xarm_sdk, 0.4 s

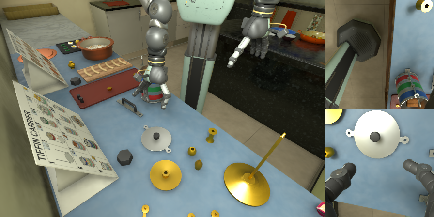R 654 -39 1036, 23 6 -97, -33 -94 -14, 65, tips 0 -42 145, 23 99 133, 0 40 146, -23 103 129. L 449 245 1182, 0 0 -100, 83 -56 0, 126, tips 0 86 139, 23 -84 140, 0 -84 140, -23 -84 140. Base. Camera 1121 165 1456, -70 -26 -67, -36 93 2
right.set_servo_cartesian([654.1, -39.3, 1036.2, -172.1, -11.3, -20.7])
right.set_gripper_position(436)
right.move_thumb(0.0, -42.1, 144.7)
right.move_index(23.0, 98.8, 132.5)
right.move_middle(0.0, 40.2, 146.4)
right.move_ring(-23.0, 102.5, 129.2)
left.set_servo_cartesian([448.6, 244.9, 1181.8, -179.9, 0.3, 56.2])
left.set_gripper_position(850)
left.move_thumb(0.0, 85.5, 138.7)
left.move_index(23.0, -83.9, 140.4)
left.move_middle(0.0, -83.7, 140.3)
left.move_ring(-23.0, -84.4, 140.2)
base.move(0.0, 0.0, 0.0)

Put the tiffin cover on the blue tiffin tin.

right.set_servo_cartesian([683.4, -25.7, 1003.1, -174.7, -16.0, -4.0])
right.set_gripper_position(435)
right.move_index(23.0, 102.9, 128.5)
right.move_middle(0.0, 40.5, 146.4)
right.move_ring(-23.0, 102.4, 129.2)
left.set_servo_cartesian([448.6, 244.5, 1181.6, -179.9, 0.3, 56.2])
left.move_thumb(0.0, 85.7, 138.1)
left.move_index(23.0, -84.7, 140.3)
left.move_middle(0.0, -83.8, 140.3)
left.move_ring(-23.0, -84.5, 140.1)
